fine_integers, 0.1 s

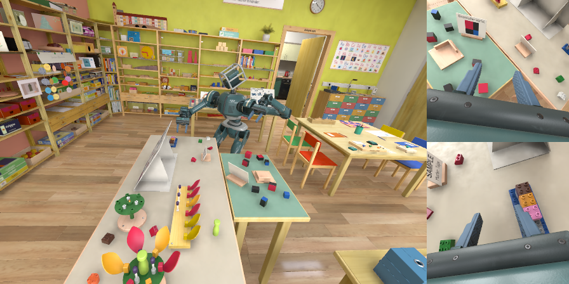R 610 -116 101, 59 44 -67, 60 -80 0, 58. L 416 409 303, 74 -11 -67, -16 -99 -1, 56. Base. Camera 1610 866 695, -75 -49 -44, -58 81 9
61048,-11586,10115,-25241,-8312,-11169,5819,41571,40926,30329,28107,-2277,12591,5620,0,0,0

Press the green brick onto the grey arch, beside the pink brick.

57518,-7954,9661,-25517,-7875,-11103,5819,41564,40951,30274,28110,-2277,12587,5620,5,2,3
